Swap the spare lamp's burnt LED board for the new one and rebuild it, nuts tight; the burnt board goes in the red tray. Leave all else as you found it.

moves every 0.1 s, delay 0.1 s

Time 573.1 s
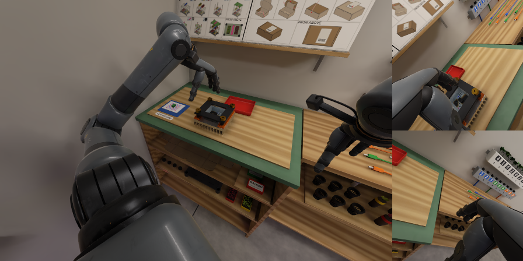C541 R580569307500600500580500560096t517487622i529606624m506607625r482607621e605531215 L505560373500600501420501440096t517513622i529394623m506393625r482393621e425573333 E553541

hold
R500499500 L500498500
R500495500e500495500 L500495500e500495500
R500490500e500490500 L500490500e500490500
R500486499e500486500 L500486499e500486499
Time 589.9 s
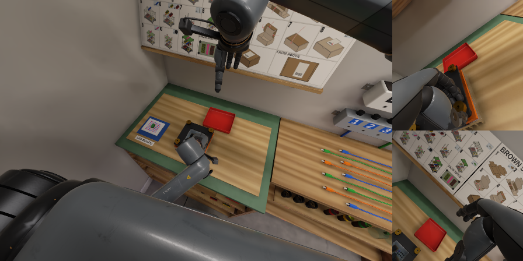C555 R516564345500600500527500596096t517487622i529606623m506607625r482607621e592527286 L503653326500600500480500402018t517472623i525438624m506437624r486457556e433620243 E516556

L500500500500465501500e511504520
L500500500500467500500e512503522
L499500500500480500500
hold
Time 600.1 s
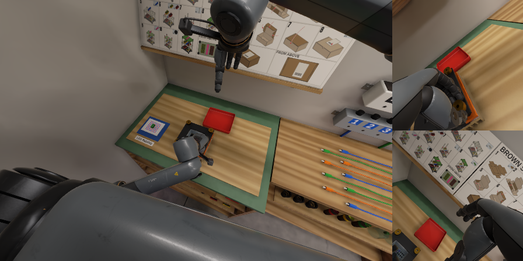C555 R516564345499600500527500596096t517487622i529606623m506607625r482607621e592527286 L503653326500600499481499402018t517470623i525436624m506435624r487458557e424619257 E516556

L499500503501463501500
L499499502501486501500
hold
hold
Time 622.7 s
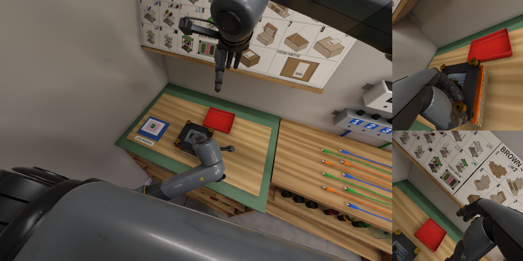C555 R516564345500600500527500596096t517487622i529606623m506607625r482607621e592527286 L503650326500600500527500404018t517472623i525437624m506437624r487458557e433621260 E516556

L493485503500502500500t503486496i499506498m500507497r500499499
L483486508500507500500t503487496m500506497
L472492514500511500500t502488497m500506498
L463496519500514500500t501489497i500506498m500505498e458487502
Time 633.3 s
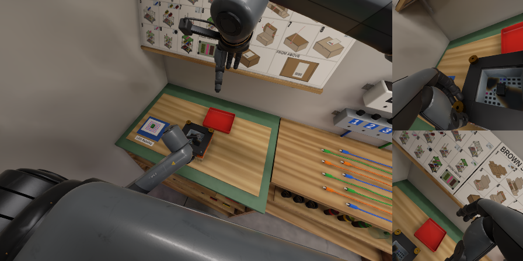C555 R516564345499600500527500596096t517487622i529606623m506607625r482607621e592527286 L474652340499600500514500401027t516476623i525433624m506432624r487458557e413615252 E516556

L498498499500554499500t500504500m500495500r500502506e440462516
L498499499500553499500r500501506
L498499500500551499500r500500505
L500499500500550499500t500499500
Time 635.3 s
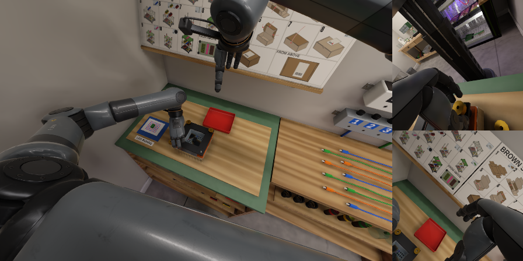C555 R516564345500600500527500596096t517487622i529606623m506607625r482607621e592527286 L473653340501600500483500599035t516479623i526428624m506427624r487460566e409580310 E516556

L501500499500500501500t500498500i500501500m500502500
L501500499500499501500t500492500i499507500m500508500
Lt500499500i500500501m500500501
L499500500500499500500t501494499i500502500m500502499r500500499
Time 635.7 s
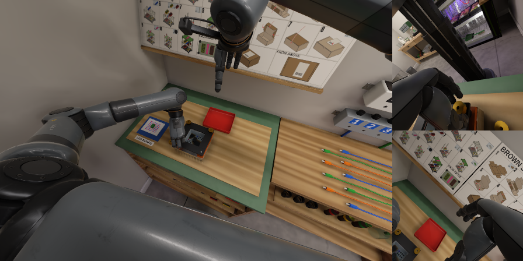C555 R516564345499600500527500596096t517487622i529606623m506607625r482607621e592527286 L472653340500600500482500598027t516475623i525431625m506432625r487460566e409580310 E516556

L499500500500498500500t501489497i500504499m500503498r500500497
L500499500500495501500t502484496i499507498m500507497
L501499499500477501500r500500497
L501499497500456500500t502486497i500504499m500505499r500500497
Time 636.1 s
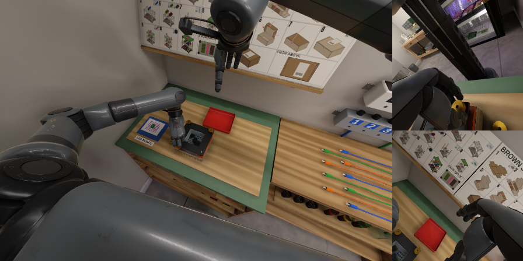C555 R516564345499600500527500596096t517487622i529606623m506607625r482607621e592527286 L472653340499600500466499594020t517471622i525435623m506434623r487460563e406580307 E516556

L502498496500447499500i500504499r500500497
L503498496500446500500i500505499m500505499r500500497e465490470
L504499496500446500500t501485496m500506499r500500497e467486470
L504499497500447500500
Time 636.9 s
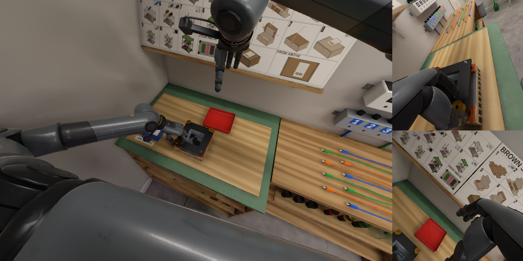C555 R516564345499600500527500596096t517487622i529606623m506607625r482607621e592527286 L473652340498600499404498473019t516471623i525437623m506435624r487459557e384575284 E516556

L501500501501456500500m500507498r500499499e503541456
L500500502501452500500
L500500502501449500500
L501500502501448500500
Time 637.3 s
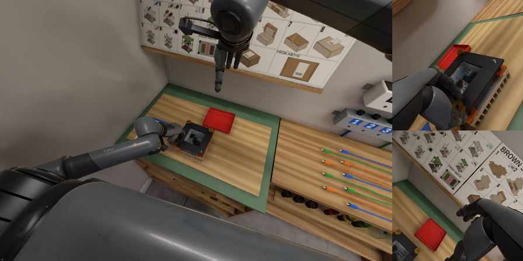C555 R516564345500600500527500596096t517487622i529606623m506607625r482607621e592527286 L473653339500600499444499417019t517470623i525436624m506434624r487458557e390595264 E516556

L501500502501447501500
L501500501501446501500
L500500502501445501500
L499501503500449501500
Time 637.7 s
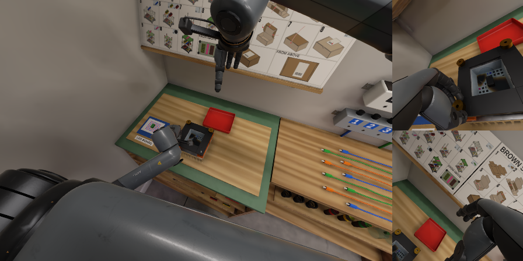C555 R516564345500600500527500596096t517487622i529606623m506607625r482607621e592527286 L474653339500600500521500402019t517470623i525436624m506435624r487458557e414615253 E516556

L499500502500468501500e537514504
L499500501
L499501501500498500500
hold
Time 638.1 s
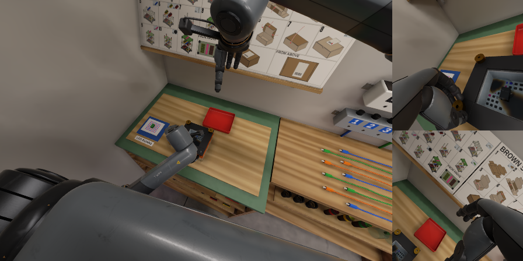C555 R516564345500600500527500596096t517487622i529606623m506607625r482607621e592527286 L474653340500600500547500412019t517471623i525436623m506435624r487458557e423619254 E516556

L499500500500500500500
hold
hold
hold
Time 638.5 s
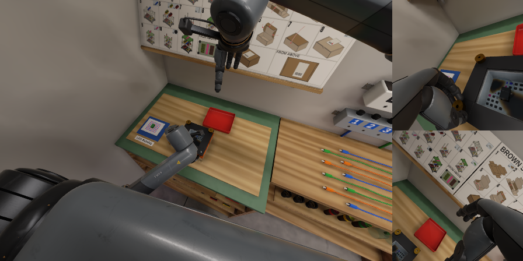C555 R516564345499600500527500596096t517487622i529606623m506607625r482607621e592527286 L474653339500600500547500412019t517471623i525436624m506435624r487458557e423619254 E516556

L499500500
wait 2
Lt500485495m500508497r500499500
Lm500507497
Lt500493498i500502500m500504499
L499501501t501500500i500499500m500500501r500501500
L499501501500501500500t501501500m500499500
L499501500500502500500t500501500i500498500m500498500
L500499500500516500500t500501500i500497500m500497500
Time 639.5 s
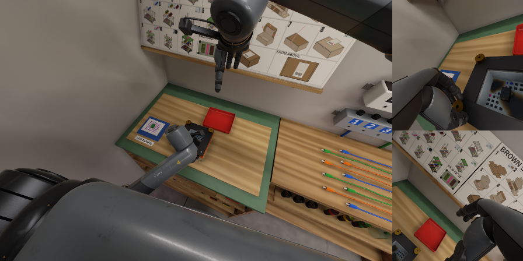C555 R516564345499600500527500596096t517487622i529606623m506607625r482607621e592527286 L474653340500600500546500411022t517473623i525435624m506434624r487458557e423619254 E516556

L501498499500537500500t500502500i500496500m500496500
L500497498500550500500t500506500i500495501m500496500r500501504e443471505
L498497498500554500500m500497500r500501505
L498497500500554499500i500497500m500498500r500501505
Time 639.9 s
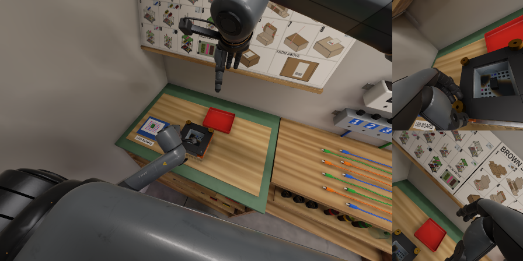C555 R516564345499600500527500596096t517487622i529606623m506607625r482607621e592527286 L474652339498600500491500400031t517477623i526430624m506429624r487459559e402607256 E516556

L499498500500552499500t500501500i500498500r500501506e450447533
L500499500499551499500m500499500
L501500499499550499500r500500503
L501499499499547499500r500500502
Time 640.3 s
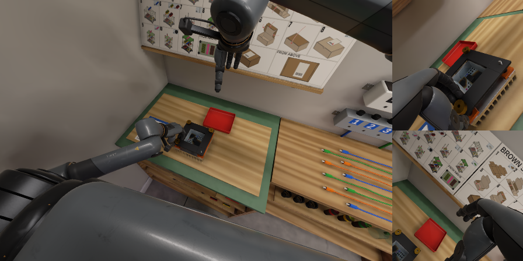C555 R516564345500600500527500596096t517487622i529606623m506607625r482607621e592527286 L473652339498600500423498436035t517479623i526428624m506428624r487460565e384583274 E516556

L501498499499543499500e498460542
L500498499499542499500
L501498498499543499500
L501498499499546499500
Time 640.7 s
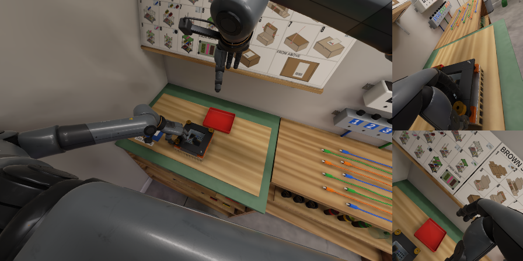C555 R516564345500600500527500596096t517487622i529606623m506607625r482607621e592527286 L473652339498600500400498497035t517479623i526428624m506427624r487460567e386572290 E516556

L500499499499551499500
L499500500499554499500
L499501501499555499500
L500501501499555500500
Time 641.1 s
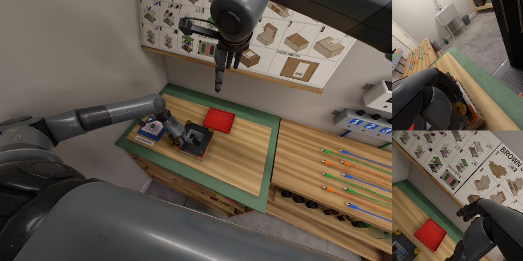C555 R516564345500600500527500596096t517487622i529606623m506607625r482607621e592527286 L473652339499600501419499558035t517479623i526428624m506427624r487460567e395576299 E516556

L500502501500554500500
L500501501500541500500
L500500500499519501500
hold
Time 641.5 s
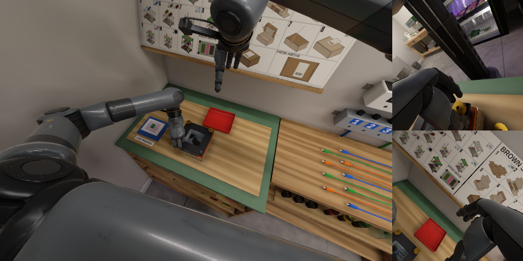C555 R516564345500600500527500596096t517487622i529606623m506607625r482607621e592527286 L472652340500600500483500598035t517479623i526428624m506427624r487460567e409580310 E516556

hold
hold
L501500500501499500500t500494500i499505500m500506500
Lt500492500i499508500m500508500
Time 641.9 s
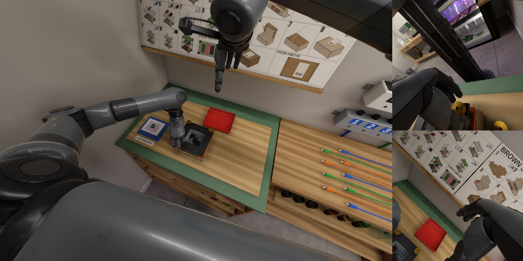C555 R516564345500600500527500596096t517487622i529606623m506607625r482607621e592527286 L472653340499600500484500599035t517479623i526428624m506428624r487460567e409580310 E516556

L500501500500499500500t500495500i500502500m500502500r500500499
L499501499500498500500t501490498i500504499m500503499r500500497
Lt501485496i500505499m500505498
L500500499500495500500t501485496i500506499m500506498r500500497
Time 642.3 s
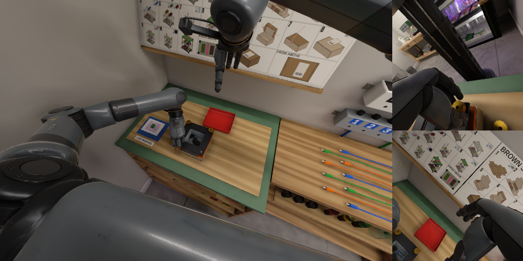C555 R516564345500600500527500596096t517487622i529606623m506607625r482607621e592527286 L472653340499600501481499598022t517473623i525434624m506434624r487460565e409580310 E516556

L501499498500476500500t502484496i500506499m500507498r500500497
L501499497500456500500r500500497e472494480
L502499496500448499500m500507498r500500497
L503499496500446499500r500500497
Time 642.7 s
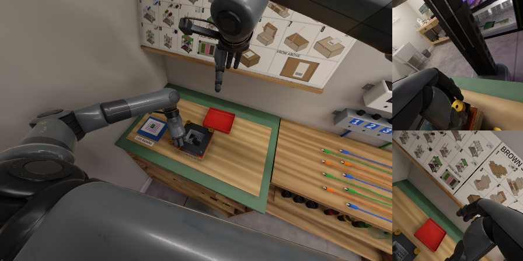C555 R516564345499600500527500596096t517487622i529606623m506607625r482607621e592527286 L472653340499600501441499580019t517471623i525437624m506435624r487460561e399578302 E516556

L504499497500445499500
L504499497500446500500t502484496r500499498
L503500498500451500500
L502500499500454499500
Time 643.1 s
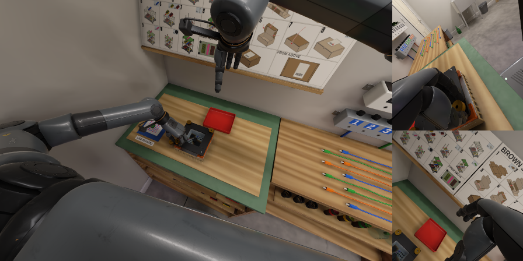C555 R516565345500600500527500596096t517487622i529606623m506607625r482607621e592527286 L473653339498600500401498513019t516471623i525437624m506435624r487459558e387573290 E516556

L501500500500457499500t503484495r500499499
L501500501501460499500e493522466
L501500501501457499500
L500499502501452499500
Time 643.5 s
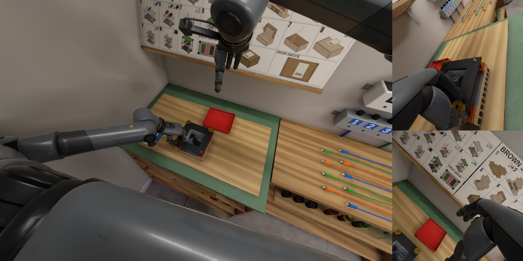C555 R516564345499600500527500596096t517487622i529606623m506607625r482607621e592527286 L473653339499600500413499451018t517471623i525437624m506435624r487458557e384581275 E516556

L500499502501449500500
L501499502501448500500
L501499501501447500500
L501499501501446501500
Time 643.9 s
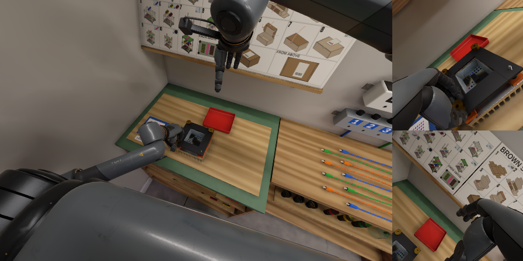C555 R516564345500600500527500596096t517487622i529606623m506607625r482607621e592527286 L473653339501600500470500405018t517470623i525436624m506435624r487458557e400606257 E516556

L500500502500445501500
L500500503500449501500t501486496i499507498r500499499
L500500502500468501500
hold
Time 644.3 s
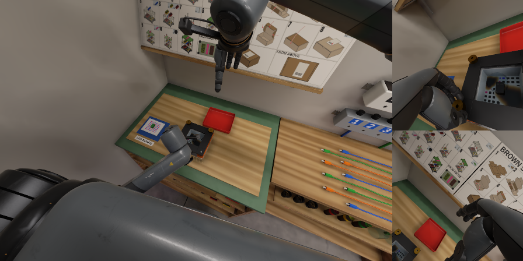C555 R516564345499600500527500596096t517487622i529606623m506607625r482607621e592527286 L473653340500600500544500410018t517470623i525436624m506435624r486457557e423619254 E516556

hold
L499500501500500500500
Lt501488497i500504499m500505498
L499500501500501500500t500496499i500501499m500502499
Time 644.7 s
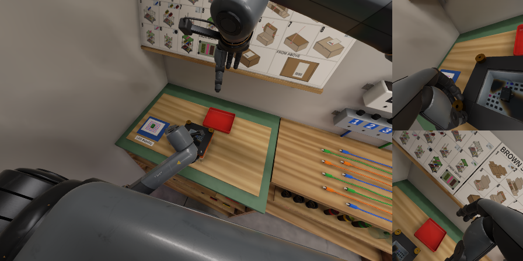C555 R516564345500600500527500596096t517487622i529606623m506607625r482607621e592527286 L474653340500600501548501412018t517471623i525437624m506435624r486457556e424619254 E516556

Lt500501500i500499500m500499500
L499500501500501500500t500501500i500499500m500498500
L499500500500505500500t500501500i500498500m500498500
L500498499500524500500t500501500i500497500m500497500e469488501
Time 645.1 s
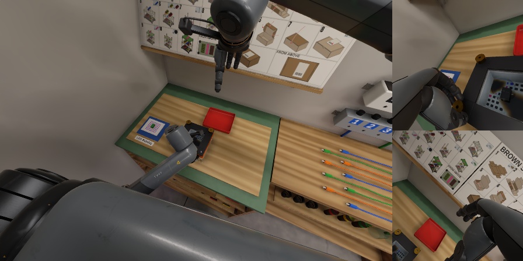C555 R516564345499600500527500596096t517487622i529606623m506607625r482607621e592527286 L474653340500600501546501411023t516474624i525436624m506434624r486457556e422618253 E516556

L500497498500544500500t500505499i501494500m500494500r500501502
L499497499500553500500t500506500i501494501r500501505
L498498499500554500500t500504500r500501505e442458517
L499499500500553499500r500501505
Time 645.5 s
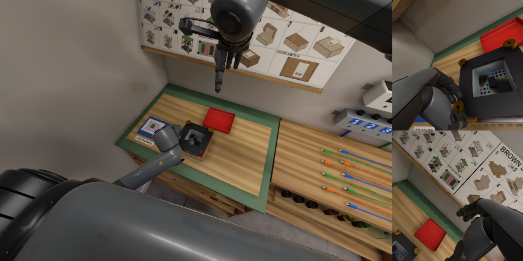C555 R516564345499600500527500596096t517487622i529606623m506607625r482607621e592527286 L473652340499600500483500401033t516479623i526429625m506428624r487458560e399605258 E516556

L499499500500552499500i500499500r500501505
L500499499500550499500r500501505
L501499499500547499500
L501499499500544499500
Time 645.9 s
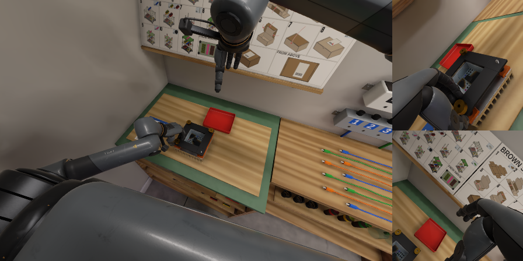C555 R516564345500600500527500596096t517487622i529606623m506607625r482607621e592527286 L473652339499600501419500441035t516479623i526428625m506427624r487460566e384581276 E516556

L501499499499542500500
L500499499499542500500e509481534
L501498498499544499500
L501498498499548499500
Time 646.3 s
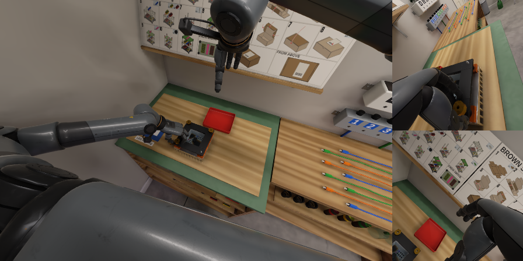C555 R516564345500600500527500596096t517487622i529606623m506607625r482607621e592527286 L473652339499600501400499501035t516479623i526428625m506427624r487460567e387571291 E516556

L499499500500552499500
L498500501499554499500
L499501501499555500500
L500502501500555501500
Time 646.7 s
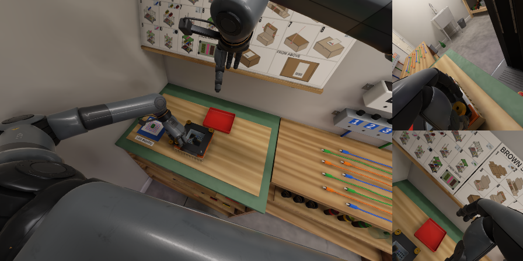C555 R516564345500600500527500596096t517487622i529606623m506607625r482607621e592527286 L472652339500600501429500571035t516479623i526428625m506427624r487460567e399577303 E516556

L500502501500552501500
L500501501500534501500
L500500500
L499500499499503500500
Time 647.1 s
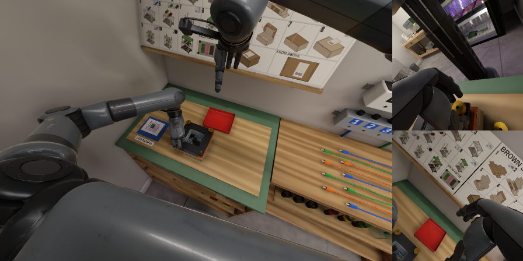C555 R516564345499600500527500596096t517487622i529606623m506607625r482607621e592527286 L472653340500600501483499598035t516479623i526428625m506427624r487460567e408579310 E516556

hold
hold
L501499500500499501500t500498500i500503500m500501500
Lt500492500i499505500m500507500
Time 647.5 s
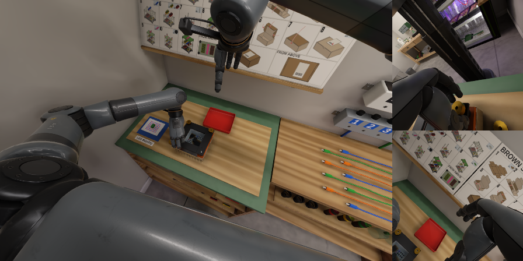C555 R516564345500600500527500596096t517487622i529606623m506607625r482607621e592527286 L472653340500600500483500599035t516479623i526428625m506427624r487460567e409579310 E516556

L501499499500499500500t500490500i499505500m500510500
L500500499500498500500t500496500i499506500m500504500
L500500499t500502500i499505500m500504500
L500500499500495500500t501496499i500502500m500500499
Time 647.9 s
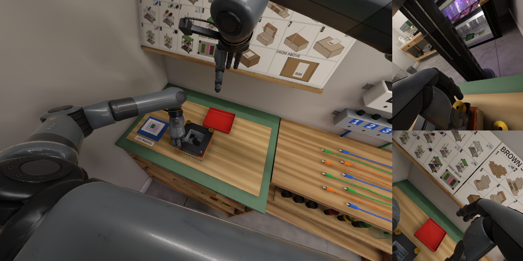C555 R516564345500600500527500596096t517487622i529606623m506607625r482607621e592527286 L472653340499600500481500598023t516474624i525435625m506435624r487460567e409579310 E516556

L501499499500476500500t501488497i500503498m500503498r500500497e484495491
L501499499500456500500t502482495i500505497m500506497
L501499498500448500500m500506498r500500497
L502499497500446499500i500506499m500506499r500500497
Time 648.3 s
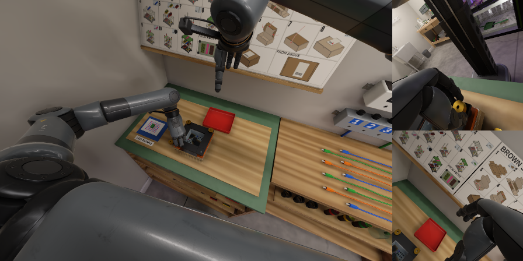C555 R516564345499600500527500596096t517487622i529606623m506607625r482607621e592527286 L472652340499600500440499580019t516472623i525437623m506436623r487460564e399577303 E516556

L503499496500446499500t503485496r500500497
L504499496500446500500m500506498r500500497
L503500497500450500500r500500497
L502500498500455500500
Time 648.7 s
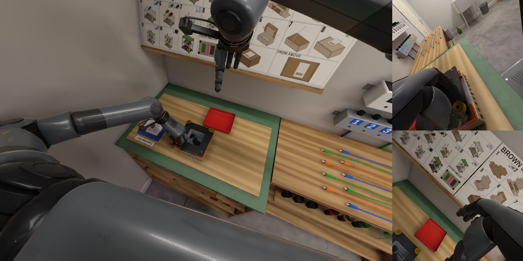C555 R516564345500600500527500596096t517487622i529606623m506607625r482607621e592527286 L473652340498600500401498512019t515472623i525438624m506437624r487460560e387572290 E516556

L501500499500458499500t504484496r500499498
L500500500501460499500
L500500500501458500500e501541457
L500500501501453500500r500499498
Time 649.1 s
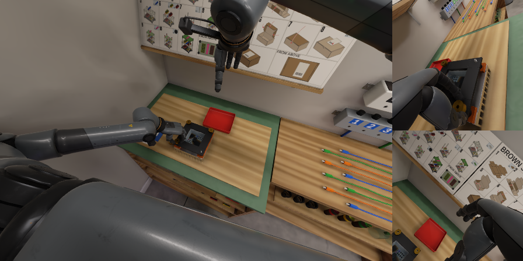C555 R516564345499600500527500596096t517487622i529606623m506607625r482607621e592527286 L473652340499600500412499452019t516472623i525437624m506437623r487459558e384580277 E516556

L500499501501449500500
L501499500501447500500
L502499500501446501500
L502499500500445501500e556547480
